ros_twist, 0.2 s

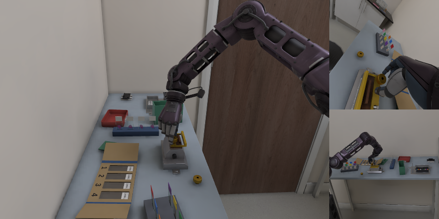R 428 -350 92, 0 0 -100, 37 93 0, 24, tips 11 13 104, 12 62 105, 6 37 62, -8 34 55, -18 33 50. Base. Camera 509 280 476, -7 -91 -41, -100 7 3

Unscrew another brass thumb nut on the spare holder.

twist: {linear: {x: 0.002, y: 0.006, z: 0.002}, angular: {x: 0.02, y: -0.02, z: -2.08}}
gripper: {position: 0.021}
thumb: {thumb_x: 0.014, thumb_y: 0.024, thumb_z: 0.001}
index: {index_x: 0.000, index_y: 0.000, index_z: 0.000}
middle: {middle_x: 0.000, middle_y: 0.000, middle_z: 0.000}
ring: {ring_x: 0.000, ring_y: 0.000, ring_z: 0.000}
little: {little_x: 0.000, little_y: 0.000, little_z: 0.000}
cmd_vel: {linear: {x: 0.000, y: 0.000}, angular: {z: 0.00}}
